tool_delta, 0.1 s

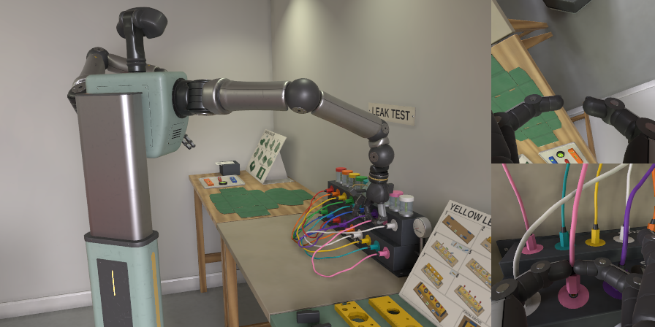R 397 493 1402, -6 99 15, -27 -16 95, 1, tips 0 -11 128, 23 78 145, 0 8 130, -23 78 145. L -344 309 1936, 0 100 0, -97 0 26, 20, tips 0 20 129, 23 -103 129, 0 -18 131, -23 -102 129. Base. Camera 628, -1 20 98, 100 4 0

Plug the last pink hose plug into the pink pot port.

R488503498500500500499t500513492i500500500m500481487r500501499 L499499500500500500501t500500500i500500500m500499500r500500500 B500500500
